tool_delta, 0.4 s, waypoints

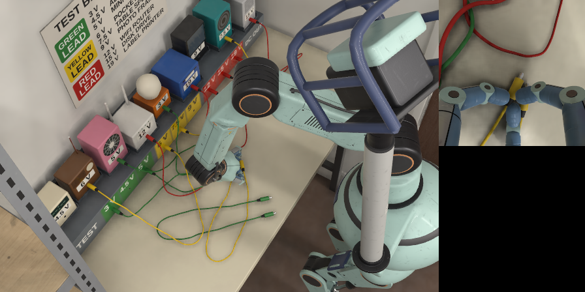R -60 1535 895, 30 82 49, 95 -28 -12, 10, tips 0 -12 133, 12 7 133, -10 8 132. Base. Camera 1541, -6 84 53, 100 7 0

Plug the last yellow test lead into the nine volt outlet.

R519511470499501500490t500504498i492496496m506495496 B500500500
